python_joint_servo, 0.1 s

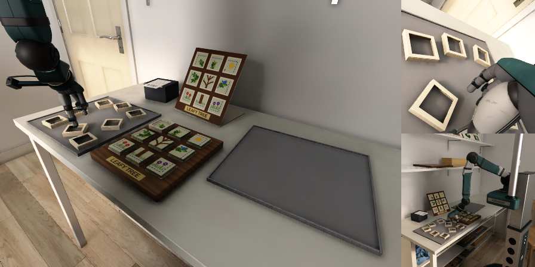R joints -45 56 123 -36 -5, 378 330 59, 4 -4 -100, 66 75 0, 48, tips 15 4 124, 16 90 125, 6 43 74. Torso joints 782. Camera 172 -353 351, 66 57 -50, 66 -75 2
arm.servo_j([-0.777, 0.983, 2.144, -0.632, -0.093])
arm.gripper.move(0.048)
arm.move_thumb(0.015, 0.004, 0.124)
arm.move_index(0.016, 0.090, 0.125)
arm.move_middle(0.006, 0.043, 0.074)
torso.move(0.782)

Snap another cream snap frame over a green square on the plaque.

arm.servo_j([-0.836, 1.033, 2.107, -0.646, -0.109])
